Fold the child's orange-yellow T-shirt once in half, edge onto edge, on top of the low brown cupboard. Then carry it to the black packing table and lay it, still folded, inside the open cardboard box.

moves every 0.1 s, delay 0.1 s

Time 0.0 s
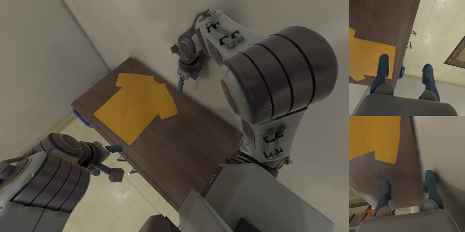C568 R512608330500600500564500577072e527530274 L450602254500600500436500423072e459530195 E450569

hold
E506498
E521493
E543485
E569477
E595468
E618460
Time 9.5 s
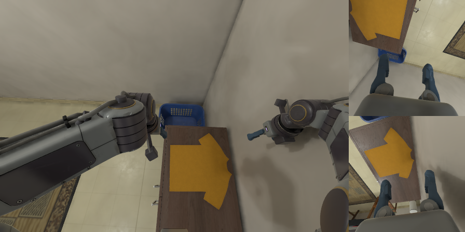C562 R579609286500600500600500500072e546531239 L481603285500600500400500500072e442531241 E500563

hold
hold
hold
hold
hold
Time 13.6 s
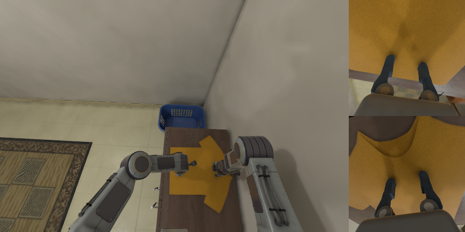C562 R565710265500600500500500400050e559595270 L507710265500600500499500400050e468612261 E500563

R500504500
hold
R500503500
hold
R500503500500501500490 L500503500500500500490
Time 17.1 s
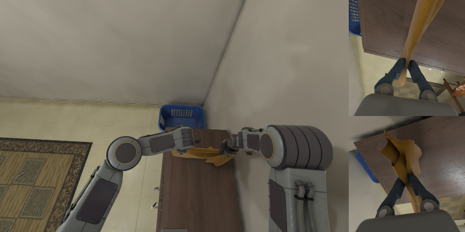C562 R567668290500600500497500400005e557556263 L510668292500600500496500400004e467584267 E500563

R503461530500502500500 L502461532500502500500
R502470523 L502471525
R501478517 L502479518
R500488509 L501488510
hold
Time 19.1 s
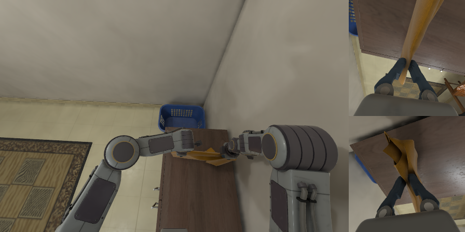C562 R566676278500600500495500400005e558563266 L509676281500600500495500400004e463591268 E500563

R497531452e498529510 L497531453
R497530451 L497530452
R498532453 L498532452
R498534455 L498535455
R498535459 L498535459
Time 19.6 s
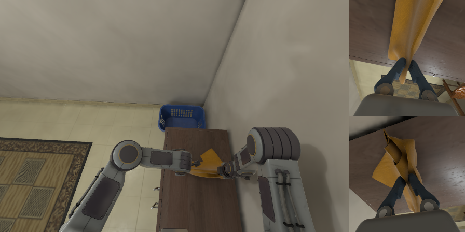C562 R565692257500600500495500400005e559579270 L508691260500600500495500400004e464602266 E500563

R498534462 L498534463
R499530468 L498530468
R499525473 L498526473
R499519480 L499519480
R499514485 L499514485e501516493
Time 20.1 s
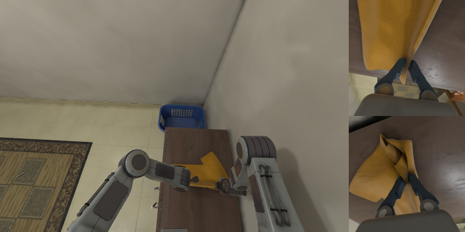C562 R565705242500600500495500400005e560597270 L507706245500600500495500400004e467613261 E500563

R500508492500500499500 L499508492e499511496
Le499506498
hold
hold
hold
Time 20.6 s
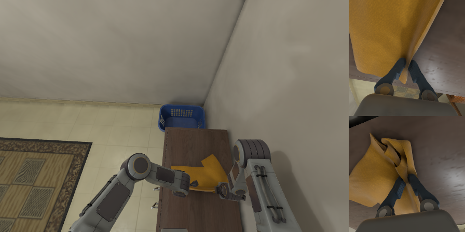C562 R564708239500600500495500400005e560599269 L507708242500600500495500400004e467615260 E500563

hold
R500501499500500500533 L500500499500500500533
L500500498
R500500498
R500499498 L500500497
R500498497 L500498497
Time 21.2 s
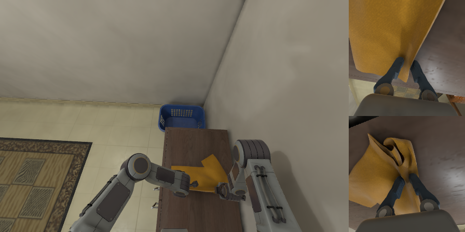C562 R564708238500600500495500400016e560600269 L507708241500600500495500400022e467615260 E500563

R500496497 L500496497
R500492497 L500491498
R500487498 L500487499
R500483499 L500484499
R500482501 L500483500
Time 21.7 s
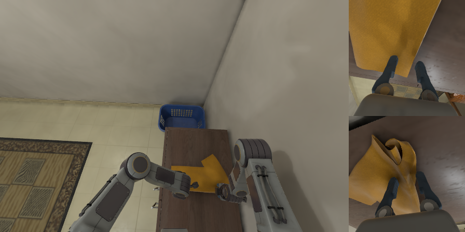C562 R564704237500600500495500400038e560596270 L507704240500600500495500400037e467613261 E500563

R500485502 L500485501
R500489502e498489501 L500488502
R500494501e496494501 L500493501
R499497500
hold
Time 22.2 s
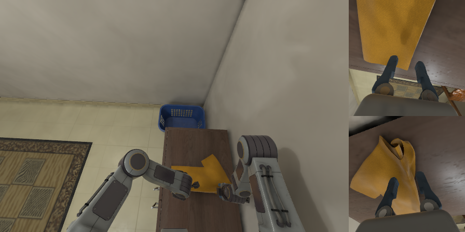C562 R564699238500600500495500400038e560592270 L507699241500600500495500400037e466610262 E500563

hold
hold
R500509493500501500500 L500508496500502500500
R500517487500503500500 L500516492500503500500
R500524486 L500524491e501519490
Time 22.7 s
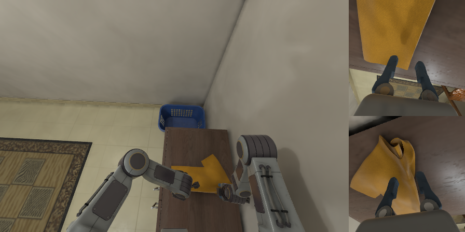C562 R564700236500600500494500400038e560595270 L507700240500600500494500400037e467612261 E500563

R499525491 L500526494500502500500e497524488
R499522497 L499523498
R500517499 L499517500
L500509500500500500500
R501505500
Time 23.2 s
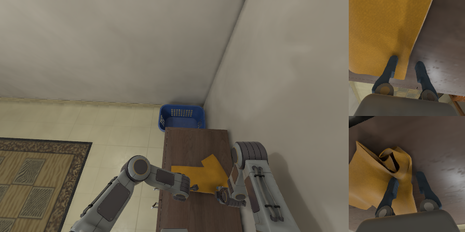C562 R564710233500600501492501400038e560604268 L507710238500600500491500400037e467619258 E500563

hold
hold
hold
R501504500499500500492 L500503500499500500493
R502503500498500500485 L501503500499500500486
hold
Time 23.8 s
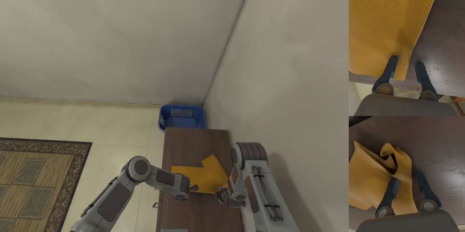C562 R564710233500600502492502400038e561604268 L507710238500600501491501400036e467619258 E500563

R503504500499500500478 L502503498499500500481
hold
R502504496498500500490 L501503496498500500491
R502504496498500500492 L501503496
R502504496498500500492 L501503497499500500495
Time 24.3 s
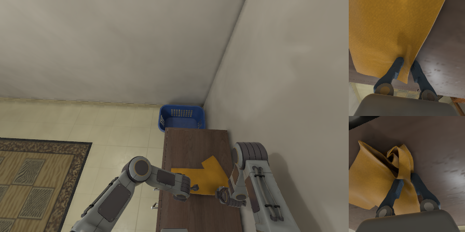C562 R565710234500600501492501400014e561604268 L508710239500600501491501400009e467619257 E500563

R502504496499500500494 L501503496
R502503496 L501503497
hold
hold
L501503497499500500490
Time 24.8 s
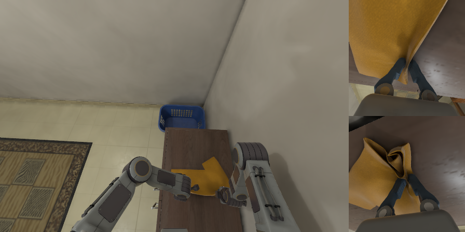C562 R565710234500600501492501400005e562604268 L508710238500600501491501400005e468619257 E500563

R501503497499500500490
hold
hold
R501494502501500500500 L500493503501500500500
R502484509504500499500 L501483509504500500500
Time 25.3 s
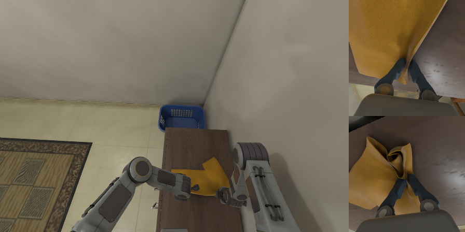C562 R565710234500600501492501400003e562603268 L508710238500600501491501400004e468619257 E500563

R503471521508500499500 L502470521509500499500
R503463532513500499500 L503462531513500499500
R503462540515500499500 L503461540515500499500
R504466543516500498500e500464503 L504466543516500499500
R503474539515500499500e498471500 L503474540515500499500
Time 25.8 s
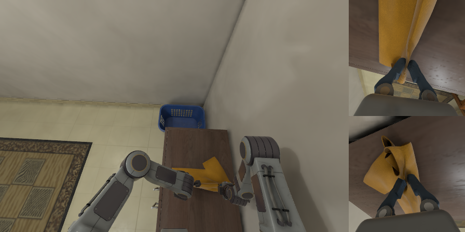C562 R567696245501599517492517402003e563588270 L509696250502599517491517402004e467608263 E500563

R502482531512500499500 L503482531512500499500
R502490518 L501490518
R501496508
L500499502
hold
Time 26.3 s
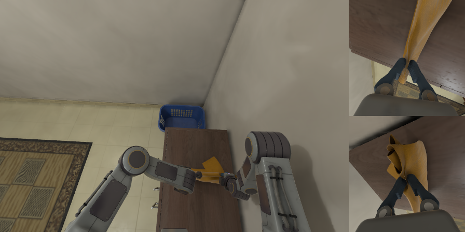C562 R567691255502596529492529405003e562584270 L510691260503596529492529405004e468605264 E500563

hold
hold
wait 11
B495501500
B482502500
B467503500
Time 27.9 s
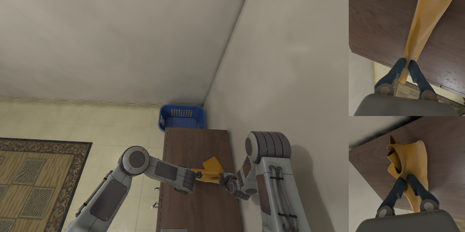C562 R568691256502596529492529405003e562584269 L510691261503596529492529405004e468605262 E500563

B455504500
R500500498501500500500 L500501498501500500500 B450505500
B452505500
B461504500
R500500502 B477503500
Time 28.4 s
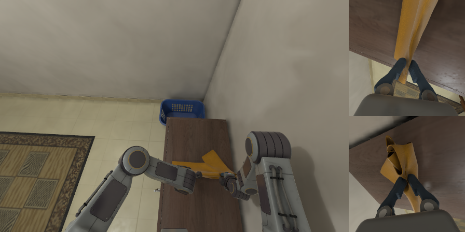C563 R567691255502595530492530405003e562584269 L510691260503595530492530405004e468605262 E500563

hold
hold
hold
hold
hold
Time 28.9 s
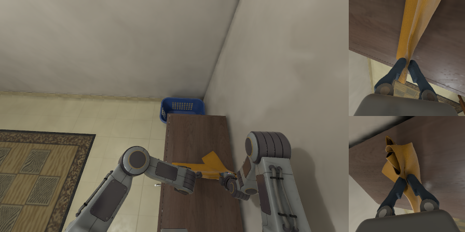C562 R567691256502595530492530405003e562584270 L510691260503595530492530405004e468605264 E500563

hold
R500506494496500500500 L500506493497500500500
R499513487492499500500 L499513485493499501500
R499522479488499501500 L498521476488499501500
R499527473485499501500 L498526472485498501500
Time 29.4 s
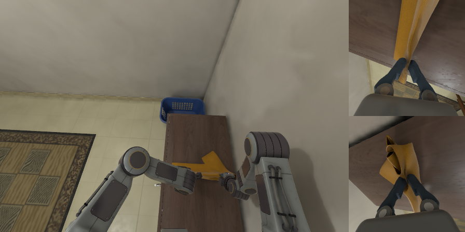C562 R567694253502597524493524403003e562587270 L510694257502597525492525403004e468608263 E500563

R499531472484499501500 L498531471484498501500
R498531474485499501500 L498532473485499501500
R499527480488499501500 L499527478488499500500
R499520486492499501500 L499520484492499500500
R500511493495499500500 L500512491495499500500
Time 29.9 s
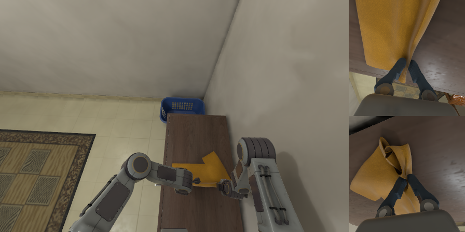C562 R567707242500600503494503400002e562598269 L509707245500600503494503400004e467616259 E500563

R500505497
hold
hold
hold
hold
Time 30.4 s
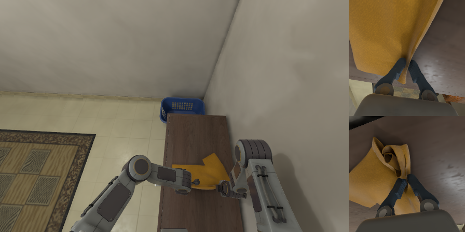C562 R567709241500600500495500400002e561599269 L509709244500600500495500400004e468617258 E500563

hold
L499500501
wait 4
R500500499500500500535 L500500499500500500533
R500500498 L500500498
R500500497 L500499497
R500500497 L500499497
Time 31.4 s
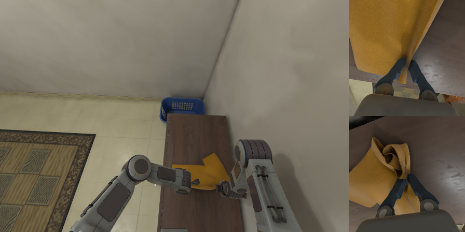C562 R567709240500600500495500400008e561599269 L509709244500600500495500400009e467617258 E500563

R500498497 L500498497
R500496497 L500496497
R500492497 L500491498
R500488498 L500487499
R500484500 L500484500
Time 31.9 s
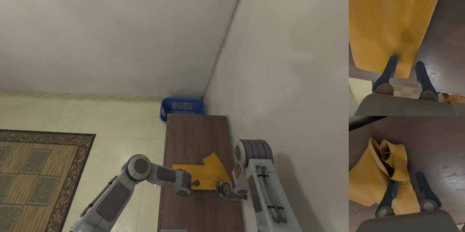C562 R567707239500600500495500400038e562598270 L509707243500600500495500400037e467616259 E500563

R500482501 L500483500
R500484502e496485502 L500484501
R500488501 L500488501
L500493501
hold
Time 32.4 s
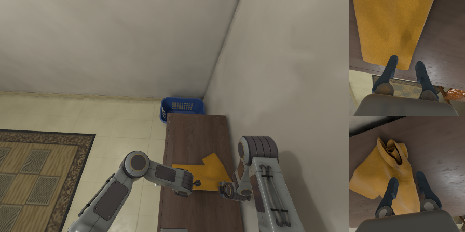C562 R567700239500600500495500400038e561592270 L509700243500600500495501400037e466612261 E500563

R500499500
hold
hold
R500509496 L500509496500501500500
R500518493500501500500 L500519492
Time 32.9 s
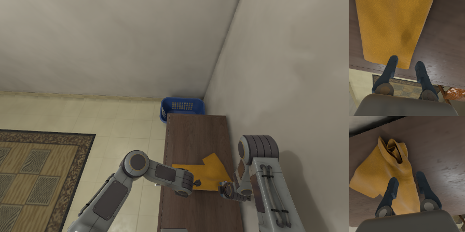C562 R566700239500600500495500400038e561592270 L509700243500600500495500400037e467613261 E500563

R499525492 L499525492
R499525495 L499525495
R500521498 L499521499
R500516499 L500516500
L500509500
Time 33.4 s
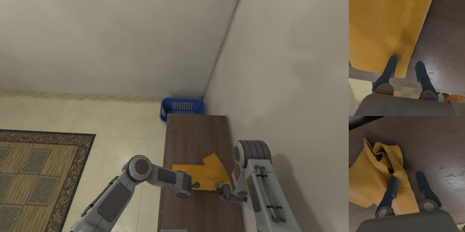C562 R566710237500600500494500400038e561602269 L509710240500600500494500400037e468619257 E500563

L500504500
R500505499
hold
hold
R501504500499500500492 L500504499499500500493
R501503499498500500485 L501504499499500500486
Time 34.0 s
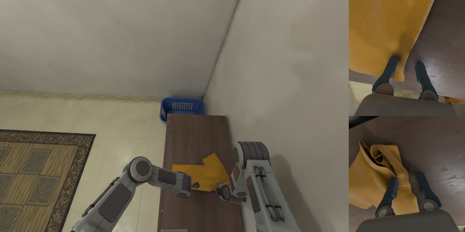C562 R566710237500600502494502400037e561602269 L509711241500600501494501400037e468619257 E500563

R502504499 Le498505497
R503504499498500500478 L502504499498500500479
L502504497
R502504495498500500485 L502504495498500500485
R502504496
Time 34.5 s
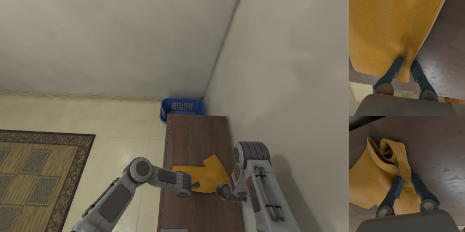C562 R567711238500600501494501400010e562603268 L510711241500600501494501400011e468620256 E500563

R502504496499500500495 L501504496499500500495
hold
R502503496
L500503497
R501503497
L500503497499501500490
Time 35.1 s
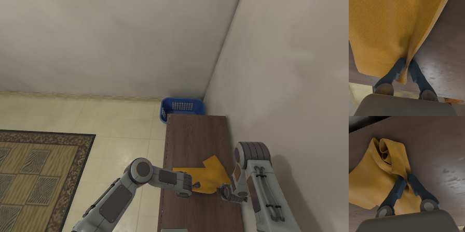C562 R568711237500600501494501400003e562603268 L510711241500600501494501400005e469620256 E500563

hold
L500503497499500500500
hold
R501499499 L500499499
R501492503500500500500 L500490503500500500500
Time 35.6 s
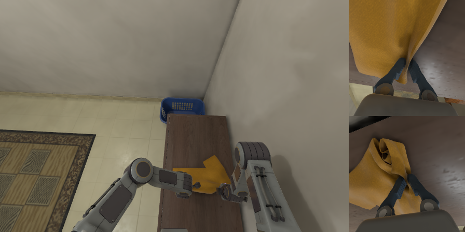C562 R568711237500600501494501400003e562603268 L510711241500600501494501400004e469620256 E500563

R502479510502500500500 L501477510502500500500
R502465519504500500500 L501464519504500500500
R502455527505500500500e497450506 L502455527505500500500
R502451534506500500500 L502451534506500500500
R502450540507500499500 L502450540507500500500e494467515
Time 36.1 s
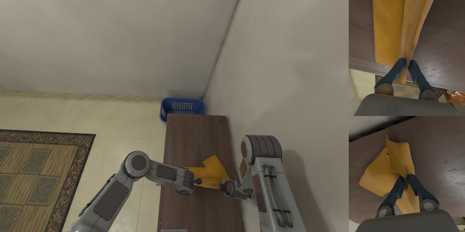C562 R568695246500600506494506400003e562586270 L511696249501600507494507400004e466610263 E500563

R502452544508500499500 L503451544508500500500e494467513
R502455544508500499500 L502454544508500500500e495465511
R502459541507500500500 L502459541507500500500e497460509
R503466535506500500500 L502466535506500500500
R502474527504500500500 L502474527504500500500
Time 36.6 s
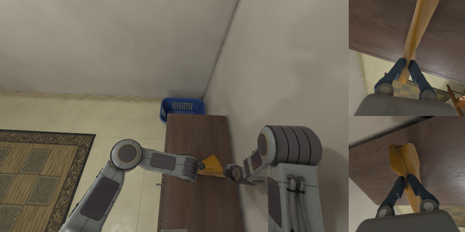C562 R569675265501598517494517402003e559562266 L512675268501598517494517402004e464593267 E500563

R501483517503500500500 L501483517503500500500
hold
R500497503 L500498503
hold
hold
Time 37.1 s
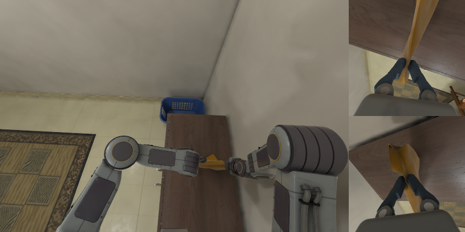C562 R570671269501598520494520402003e558557264 L512671272501598520494520402004e464590268 E500563

L500500500
hold
hold
hold
hold
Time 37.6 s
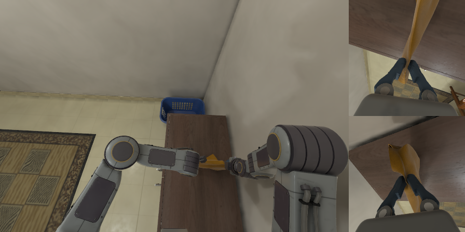C562 R570671269501598520494520402003e558557264 L512671272501598520494520402004e464590268 E500563

hold
hold
hold
hold
hold
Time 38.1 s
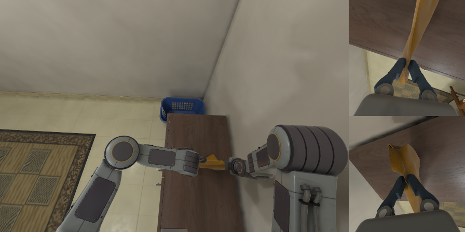C562 R570671269501598520494520402003e558557264 L512671272501598520494520402004e464590268 E500563

hold
hold
hold
hold
hold
hold
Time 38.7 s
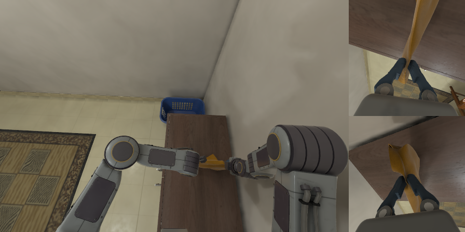C562 R570671269501598520494520402003e558557264 L512671272501598520494520402004e464590268 E500563

hold
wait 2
E501500
E514503
E542507
E575512
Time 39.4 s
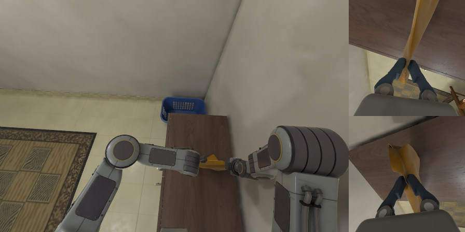C563 R571671265502598520489520403003e560557260 L514671272503598520488520403004e466590270 E503564

E602516
E612517
E603516
E575511
hold
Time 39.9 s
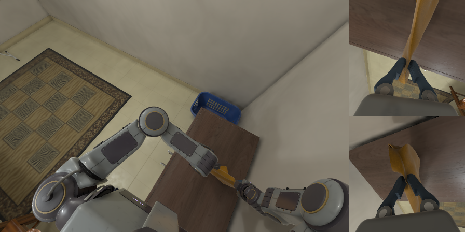C568 R577670227512598516441520422003e565556229 L531670261512598516441520422004e488589284 E534568

hold
hold
hold
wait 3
B500502496
B498506486
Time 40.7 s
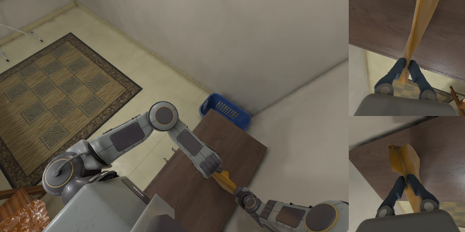C568 R576670222513598515436520426003e564556225 L532670259513598515436520426004e491588285 E537569

B495513471
B493519456
B492525443
B491528435
B491530430
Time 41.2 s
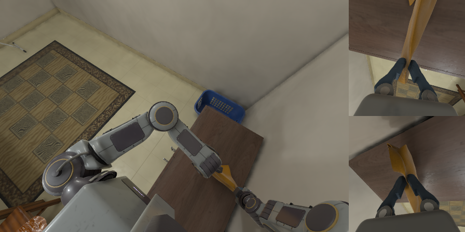C568 R576670222513598515436520426003e563556223 L532670259513598515436520426004e491588285 E537569

B491531430
B491530433
B491526440
B493521449
B495516462
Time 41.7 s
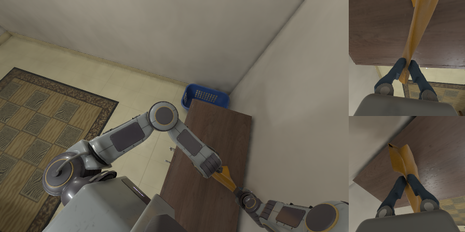C568 R576670222513598515436520426003e563556223 L532670259513598515436520426004e492588285 E537569

B497510478
hold
hold
B500500500
R500499499 L499499498
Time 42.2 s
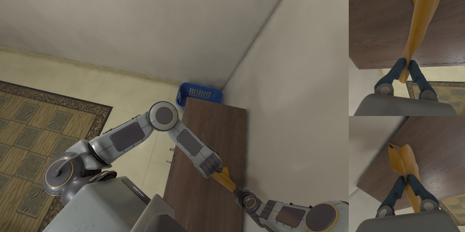C568 R576670222513598515436520426003e564556225 L532670259513598515436520426004e491588285 E537569

R499496497498498502500 L497496494498498501500e503493497
R500491494496496503500 L496491488496496503500e504488496
R500485490494493505500 L493485481494493505500e504484494
R500481487491491506500 L490480473491491507500
R501476484489489508500 L487476465488489508500e504477492
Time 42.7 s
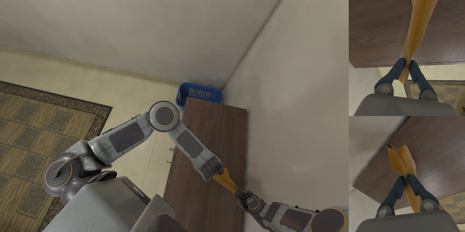C568 R576666220508599511440513421003e562551222 L530666255509599511440514421004e492584283 E537569

R501473482487487509500 L486473460486488509500e503476492
R500472481485486509500 L485472456485487510500e503478491
R499473480484486509500 L485473454484486510500e501487495
R499476480484486508500 L486476454484486509500
R499479480484486507500 L487479455483486507500
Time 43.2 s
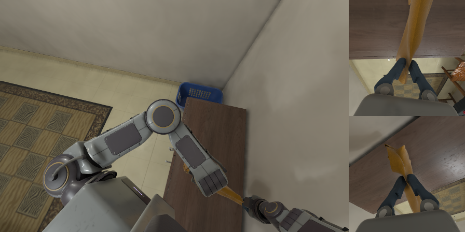C568 R576654211495599490457489410003e555542220 L524654236496599490457489411004e493576280 E537569

R499482482484487506500 L489482457484487506500
R498485484485488505500 L490484461485488505500
R499488486487490504500 L492487466487490504500
R499490488489492503500e491499504 L494489472489491503500
R499492492492494502500e496497500 L496492479492493503500
